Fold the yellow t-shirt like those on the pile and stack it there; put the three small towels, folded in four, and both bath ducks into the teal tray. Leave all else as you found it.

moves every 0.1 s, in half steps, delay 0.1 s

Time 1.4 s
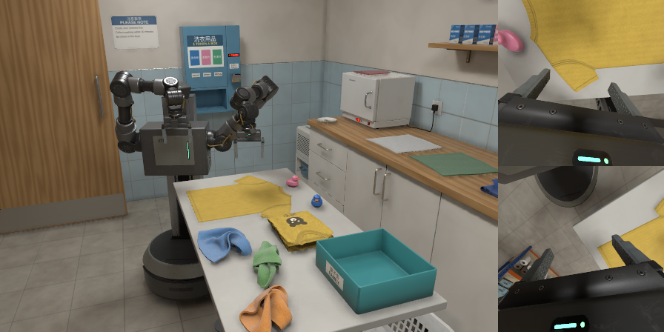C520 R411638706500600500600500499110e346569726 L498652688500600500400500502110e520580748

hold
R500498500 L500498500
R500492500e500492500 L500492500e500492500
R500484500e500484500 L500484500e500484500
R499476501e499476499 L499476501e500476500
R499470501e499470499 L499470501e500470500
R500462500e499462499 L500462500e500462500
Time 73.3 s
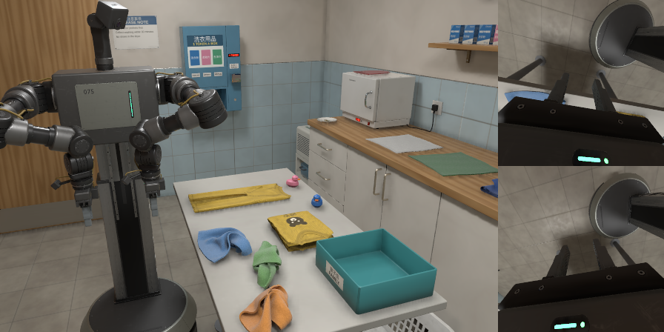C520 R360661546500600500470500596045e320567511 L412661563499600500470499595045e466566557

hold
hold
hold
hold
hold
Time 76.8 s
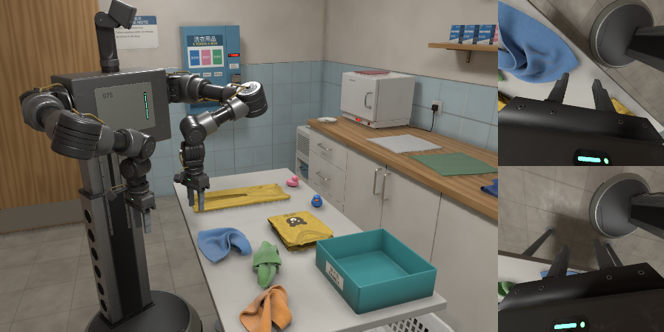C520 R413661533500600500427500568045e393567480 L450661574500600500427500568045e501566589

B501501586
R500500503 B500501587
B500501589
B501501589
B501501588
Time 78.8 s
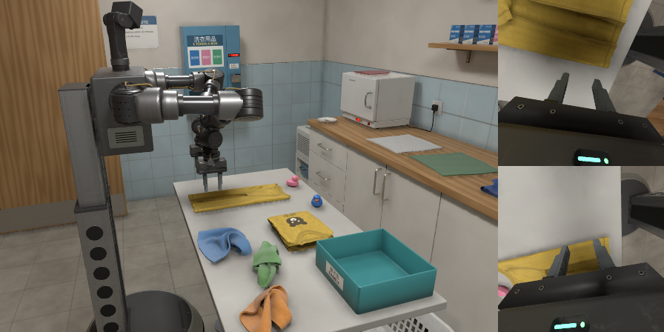C520 R461661611500600500404500472045e498567569 L446661664500600500404500471045e456566717

R499500499 B500501515
R500500497 L500500497 B500501508
hold
hold
hold
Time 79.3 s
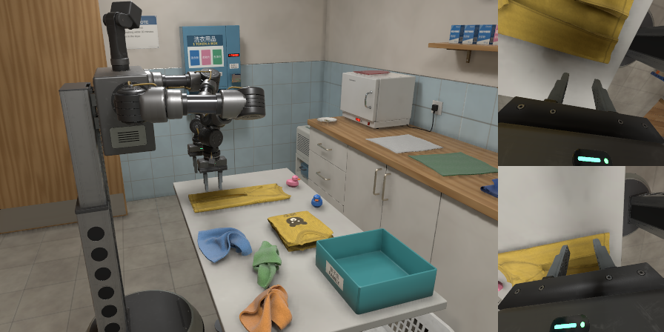C520 R461661614500600500405500468045e500567575 L443661666500600500405500468045e451566720

L500498500
hold
hold
hold
hold
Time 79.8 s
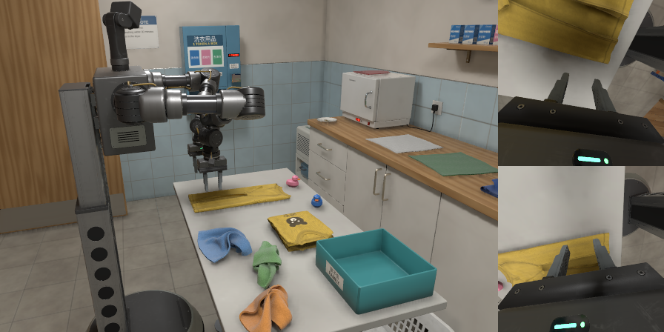C520 R461661614500600500405500469045e500567575 L444661666500600500405500468045e451566720

R490506504 L494506492 B500500500
R480512509501500501500 L488514486499500499500
R472520512 L483522480
R470522513504500501500 L484524479496502499500
R468528516504502501500 L481530476
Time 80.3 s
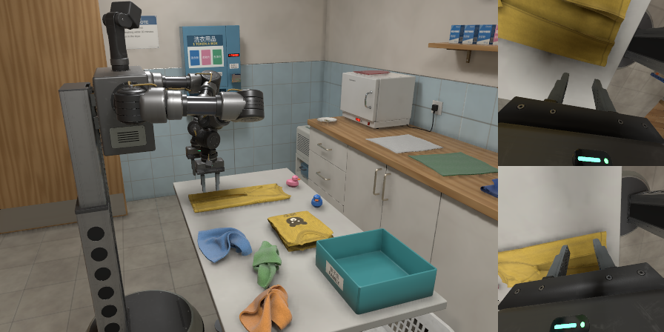C520 R457664615500600501405500469045e499569577 L441664663501600499405500468045e452569718

R468530516504502501500 L483532475496502499500
R468536516504500501500 L483536475
R472536515504500501500 L486536478496500499500
R476538513504500501500 L487538479496500499500
R478538512504502501500 L490538482
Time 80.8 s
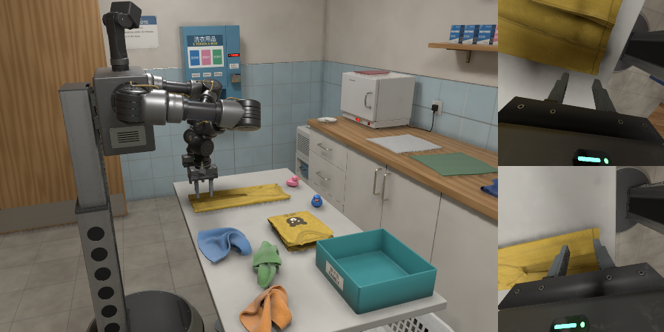C520 R450672619498600504405500469045e496579583 L437672657501600496405500469045e453578714

R482538510 L491538483
R485536507503500500500 L494536486499500499500
R489534506 L496532487
R490528504 L497526492
R496516501 L497516497
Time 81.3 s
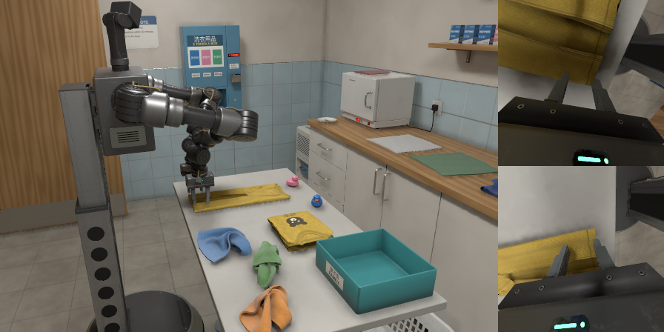C520 R446681621498600506405500470045e494588584 L436681654502600494405500469045e451587712

R499508501
L500500500
R500500500
hold
R500502500 L500502500
R500506500 L500508500
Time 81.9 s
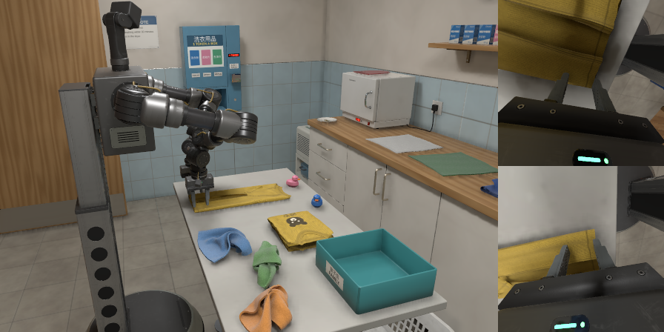C520 R446682622498600507405500470045e493590584 L436682653502600494405500469045e451589711

R500512500 L500514500
R500516500 L500518500
R501518501 L500518500
R500520500 L501518501
R500518500 L500518500
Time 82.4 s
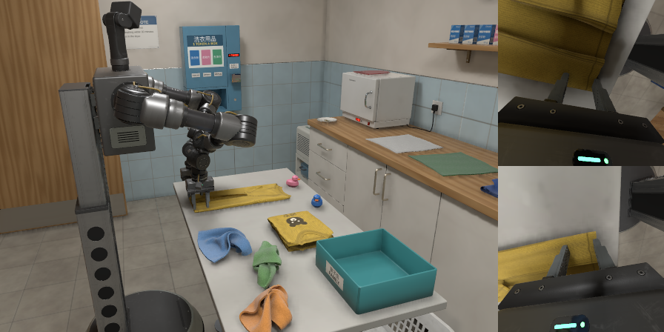C520 R446685622498600506405500470045e492593583 L436686654502600494405500469045e450592711

R501516499 L500516500
R503510500 L500512500
R504508501 L504508501
R507508501500500500496e501498499 L506508503499500501495e499498504
R510508501 L509508503
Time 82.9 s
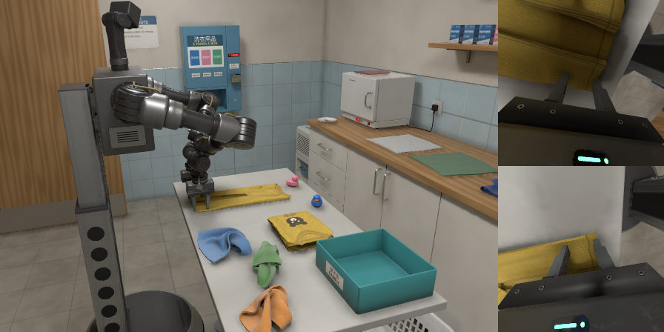C520 R446687622498600506405500469045e492595582 L436687654502600494405500470045e449594712

R510508501500500500491 L510508504499500499490
R510508501 L509508503
R509508503500500500496 L509508503501500499494
R511508503 L510508504
R510508501501500499495 L510508504500500500495
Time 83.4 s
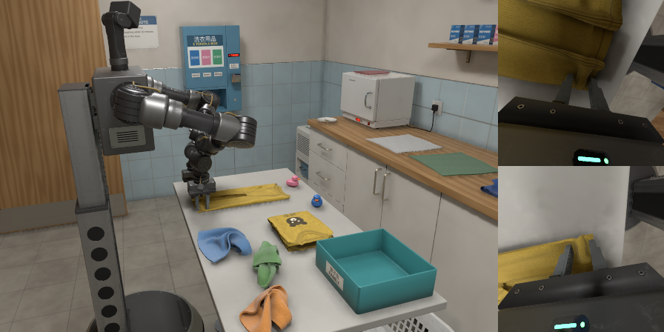C520 R447687622497600506405500469030e493593582 L437687654502600493405500470030e449593713

R510508501 L510508504
R509508503500500500494 L510508504500500500494
R511508503 L510508504
R510508501500500500494 L510508504501500499495
R510508501 L510508504
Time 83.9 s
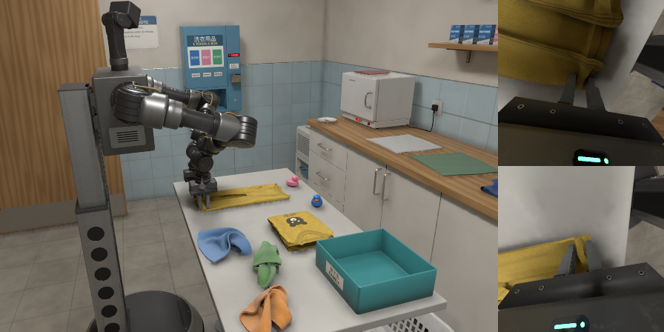C520 R449687623497600507405500469016e493593581 L439687655502600494405499470016e449592713

R510508501500500500495 L509508503500500500494
hold
hold
hold
R503508500500500497494 L504508501500500497494
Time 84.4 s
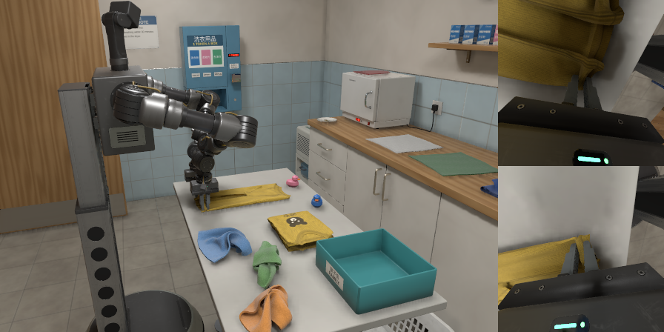C520 R450687623497600507405499469011e493593581 L440687655501600494405499470012e449592714

R503508500500500497494 L504508501500500497494
hold
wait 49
R496504499 L496504499
R489500495 L487500496
R480496492 L479496493
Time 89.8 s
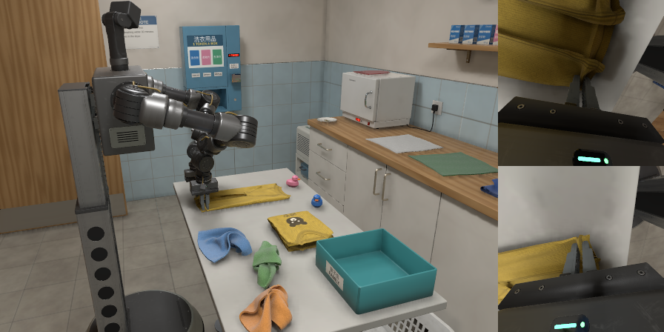C520 R450687623498600507405501469007e493593581 L440687655503600494405500470006e449592714

R473490490 L474490492
R470486491 L472486489
R470484491 L472484489
R473486490 L470484491
R473486490 L474486492
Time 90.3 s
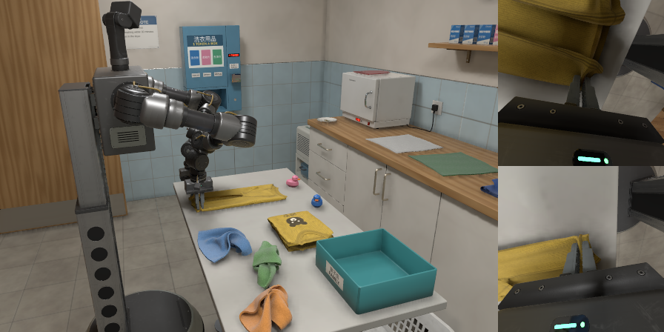C520 R444685621498600507405501469007e492593584 L434685653503600493405501470006e450592711

R477488492 L477488492
R480488495 L482488493
R491484497499500501500 L491484497500500503500
R501476501500500503500 L501478501
R510470504500500503500 L511470503
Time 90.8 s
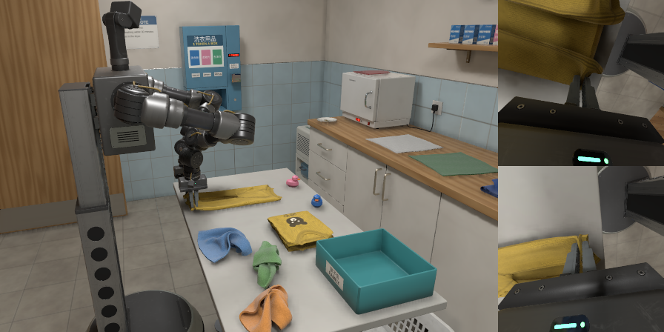C520 R439681619498600507405500469007e491592588 L429681651502600493405500470006e452591708

R513468504500500503500 L514466503497500503500
R517464505499500504500e514462491 L517464505
R521462507499500504500e518454487 L520462508497500503500
R526460508500500506500 L526460508497500503500
R530460509 L531460508499500504500
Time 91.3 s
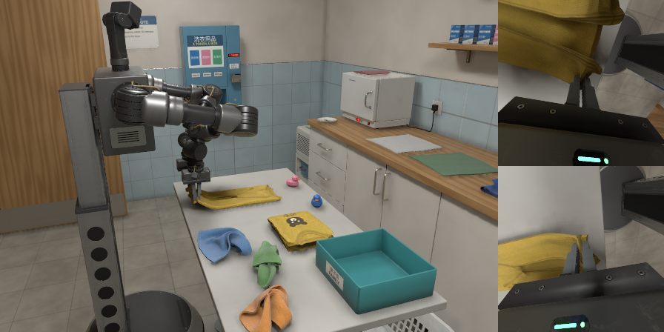C520 R443673620495600506405498469007e494584586 L432673652500600492405498470006e453583711

R537460511500500503500 L537460511499500504500e499450524
R541458512499500504500 L541460512497500503500
R547460515500500506500 L547460515497500503500
R550464518500500506500 L550464518499500504500
R557468519500500506500 L555466518497500506500
